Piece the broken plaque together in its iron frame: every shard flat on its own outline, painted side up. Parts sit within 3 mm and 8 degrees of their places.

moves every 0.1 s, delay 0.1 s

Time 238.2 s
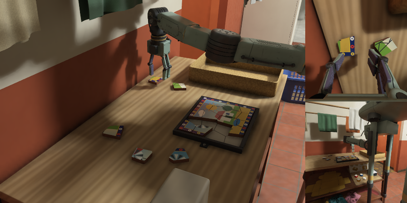C528 R507629558501600499581498442066e557575485

R494516506
R498514500
R499510499
hold
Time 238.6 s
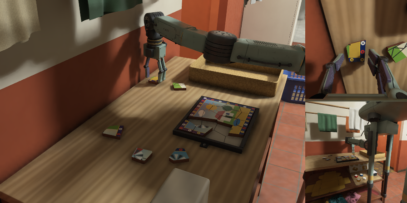C528 R504635561500600500582500442066e556578487

hold
hold
R500500500500500500478
hold
hold
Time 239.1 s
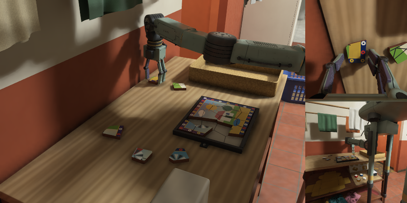C528 R504635561500600500582500442065e556578487

hold
hold
hold
hold
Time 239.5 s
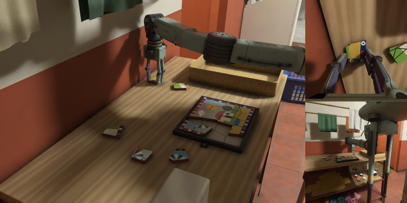C528 R504635561500600500582500442049e556578487

R500500500500500500494
hold
R500495500
R501488498
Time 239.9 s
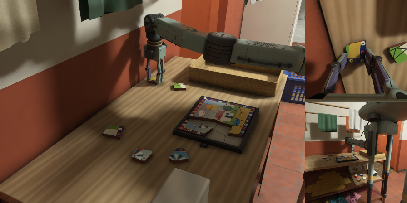C528 R504635561500600500582500442048e556578487

R505480490
R510477480500499500500
R517482465
R523489452500498499500
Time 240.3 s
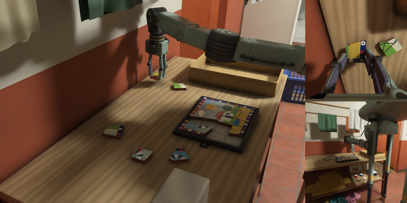C528 R509627552499600500582501443048e557573476

R526495445
R528499443500498499500
R528500442e519501440
R528500442499498499500e523502443
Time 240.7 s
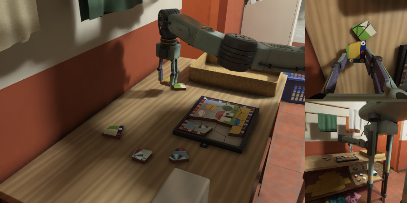C528 R520626529499600500584501445048e564571449

R528500442
R528500442500498498500
R528500441500498498500
R528500442
